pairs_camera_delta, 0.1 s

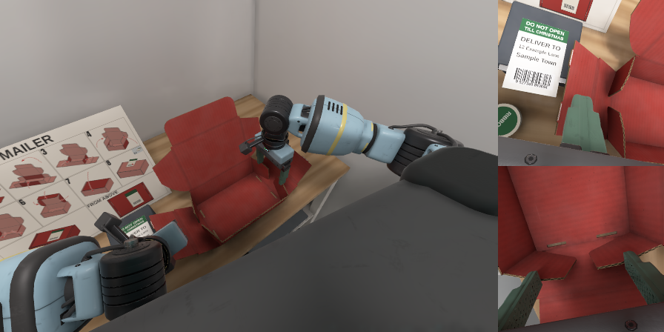R 68 12 657, 1 64 77, -61 -61 51, 94. L -192 158 466, -24 9 97, 80 -54 25, 0. Base. Head -25 52. Camera 613, 0 -62 -79

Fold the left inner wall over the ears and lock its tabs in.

R: position x=+0 y=+4 z=+3 rotation rx=-0.2 ry=+0.0 rz=+0.0 grip=+1 | L: position x=-16 y=+28 z=-1 rotation rx=+6.0 ry=-2.5 rz=+0.1 | head pan=+0.1 tilt=+0.0
